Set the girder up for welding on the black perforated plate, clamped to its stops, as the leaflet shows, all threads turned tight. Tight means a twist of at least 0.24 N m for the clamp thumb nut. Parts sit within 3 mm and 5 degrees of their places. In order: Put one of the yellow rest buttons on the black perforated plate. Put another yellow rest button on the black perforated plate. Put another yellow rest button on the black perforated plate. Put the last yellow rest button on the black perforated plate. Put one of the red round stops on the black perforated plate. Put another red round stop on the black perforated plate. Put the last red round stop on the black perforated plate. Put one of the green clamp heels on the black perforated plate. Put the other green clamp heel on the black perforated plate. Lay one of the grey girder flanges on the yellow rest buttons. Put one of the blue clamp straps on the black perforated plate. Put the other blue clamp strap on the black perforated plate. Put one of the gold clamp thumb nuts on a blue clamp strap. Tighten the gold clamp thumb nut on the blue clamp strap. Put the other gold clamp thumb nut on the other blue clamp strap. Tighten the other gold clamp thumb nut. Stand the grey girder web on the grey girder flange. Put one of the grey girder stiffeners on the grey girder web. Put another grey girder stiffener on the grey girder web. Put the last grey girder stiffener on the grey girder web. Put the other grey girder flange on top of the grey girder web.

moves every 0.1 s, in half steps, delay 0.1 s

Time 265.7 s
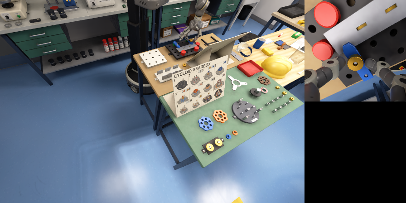C557 R600670539500600500400500491037t500469676i530610669m500529678r470608670e584526603

R500500500502388500500i500512491r500514490
R500498500500386500500i500510492r500510492
R500498502500388500500i500507495r500506494
R500498500500388500500r500504496
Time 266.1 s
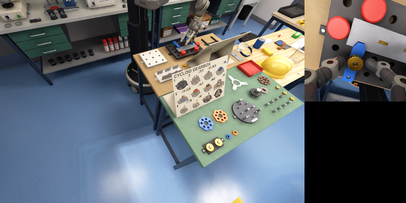C557 R600670540500600500442500418038t500468676i530623658m500530678r470622660e580519591

R500500498500386500500e480476449
R498500500502388500500
R498498502502388500500i500502498
R498498500500388500500i500502498
